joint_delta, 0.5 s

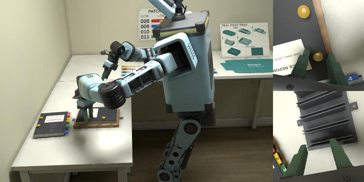R joints 58 19 -53 107 -144 97 66, 486 -53 985, 41 17 -90, -5 -98 -20, 45. L joints 74 53 -80 100 -107 83 -144, 444 296 903, 0 1 -100, 19 98 0, 34. Torso joints 508. Base. Camera -192 1502 1692, 26 -86 -43, -96 -28 -2

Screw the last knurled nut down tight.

L536527529565530556586509 B500500500
